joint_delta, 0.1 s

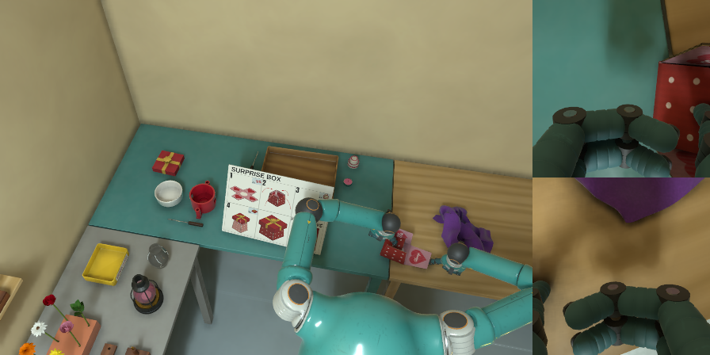R joints 91 86 -86 124 -118 70 -6, 468 -328 23, 27 -18 -95, -28 -96 10, 35, tips 0 -74 146, 12 -22 98, -12 -22 98. L joints 113 30 -88 91 -109 78 -13, 540 -36 57, 34 5 -94, -20 -97 -12, 36, tips 0 75 146, 12 22 98, -12 22 98. Torso joints 403. Base. Camera -477 182 1647, 60 14 -79, 21 -98 -1

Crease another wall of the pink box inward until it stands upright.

R501497499499499504500501t500499500i500500500m500500500 L460522509508482433480501t500501500i500500500m500500500 B500500500
